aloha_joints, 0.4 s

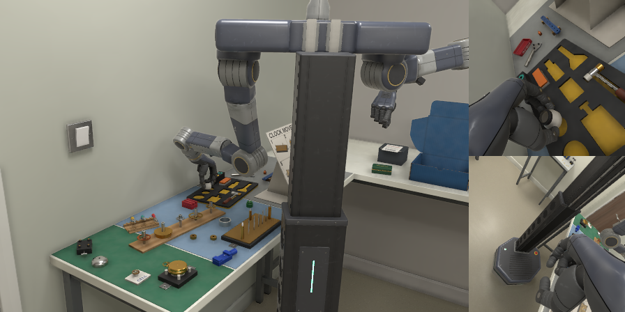R joints 66 99 -103 88 127 -102 -132, 346 -327 301, 0 0 -100, -88 47 0, 8, tips 17 31 107, 18 63 108, 6 43 74, -10 41 66, -22 39 60. L joints -20 15 70 84 23 -85 -85, 417 327 44, 0 0 -100, -84 55 0, 26, tips 15 -26 124, 24 -66 125, 6 -66 125, -10 -43 56, -22 -42 50. Torso joints 771. Base. Camera -1199 204 666, 95 1 -30, 2 -100 2
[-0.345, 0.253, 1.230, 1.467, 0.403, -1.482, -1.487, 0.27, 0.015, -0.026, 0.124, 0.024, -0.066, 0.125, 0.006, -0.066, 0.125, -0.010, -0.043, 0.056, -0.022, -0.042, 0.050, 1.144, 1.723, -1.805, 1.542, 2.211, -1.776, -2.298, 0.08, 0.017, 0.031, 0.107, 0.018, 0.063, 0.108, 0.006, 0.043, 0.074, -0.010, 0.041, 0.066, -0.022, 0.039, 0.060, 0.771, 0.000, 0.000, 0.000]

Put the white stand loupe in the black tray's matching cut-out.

[-0.320, 0.253, 1.230, 1.453, 0.405, -1.485, -1.513, 0.11, 0.017, -0.040, 0.121, 0.023, -0.060, 0.123, 0.006, -0.058, 0.122, -0.010, -0.043, 0.056, -0.021, -0.041, 0.051, 1.144, 1.723, -1.805, 1.543, 2.211, -1.776, -2.298, 0.08, 0.017, 0.031, 0.107, 0.017, 0.063, 0.108, 0.006, 0.043, 0.074, -0.010, 0.041, 0.066, -0.021, 0.039, 0.060, 0.771, 0.000, 0.000, 0.000]
